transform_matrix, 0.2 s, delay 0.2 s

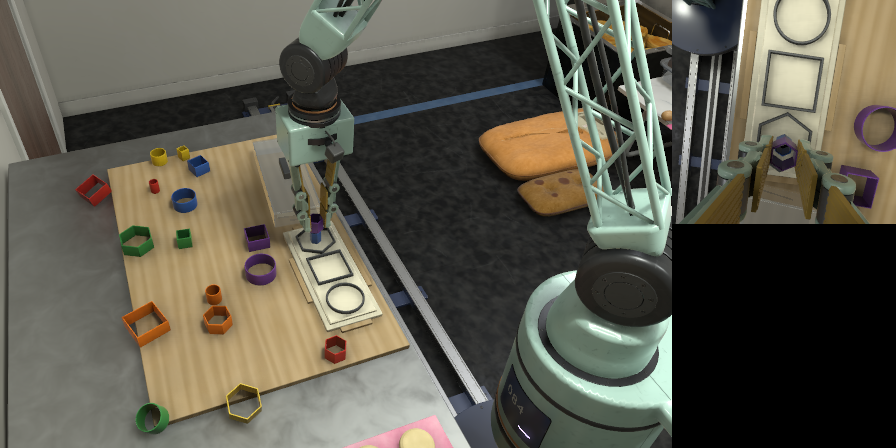R 391 -418 96, 1 0 -100, 100 0 1, 27. Base. Camera 683 443 925, -27 -68 -68, -93 35 1
matrix: -0.004 1.000 0.005 0.391 1.000 0.004 0.000 -0.418 0.000 0.005 -1.000 0.096; gripper: 0.027
base: 0.000 0.000 0.000

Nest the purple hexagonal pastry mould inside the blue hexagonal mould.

matrix: -0.005 1.000 0.003 0.391 1.000 0.005 -0.001 -0.418 -0.001 0.003 -1.000 0.090; gripper: 0.018
